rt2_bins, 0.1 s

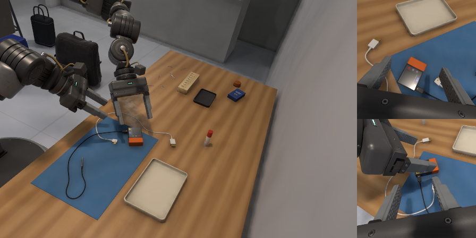R 596 8 911, 67 41 -62, 52 -85 0, 54. L 690 44 887, 53 -45 -72, -67 -74 -2, 84. Camera 935 -526 1425, -15 76 -64, 93 33 18

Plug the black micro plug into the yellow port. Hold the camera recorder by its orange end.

0 127 127 129 128 128 128 129 127 129 134 124 124 141 47
